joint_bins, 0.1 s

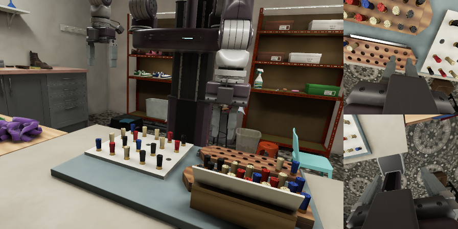R joints 3 21 25 128 -1 6 -2, 318 -201 248, 0 0 -100, 0 -100 0, 94. L joints 15 51 31 84 -2 12 -12, 431 290 109, 1 1 -100, 1 -100 -1, 25. Torso joints 901. Base. Camera 915 362 270, -88 -39 -25, -42 91 6

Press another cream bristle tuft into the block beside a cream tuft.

128 128 128 128 128 128 128 255 116 127 129 130 127 126 141 69 128 128 128 128
